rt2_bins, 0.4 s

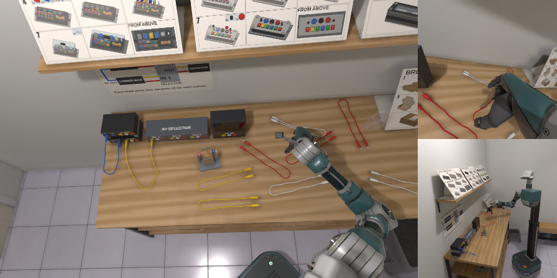R 432 -448 164, 22 9 -97, 34 -94 -1, 54, tips 15 0 124, 15 94 125, 7 44 74, -10 40 66, -21 39 59. Base. Camera 227 49 1276, 37 -21 -91, -66 -74 -10

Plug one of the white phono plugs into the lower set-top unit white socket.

0 177 92 87 128 128 126 110 128 128 128 128 128 128 128 128 128 128 128 128 128 128 128 128 128 128
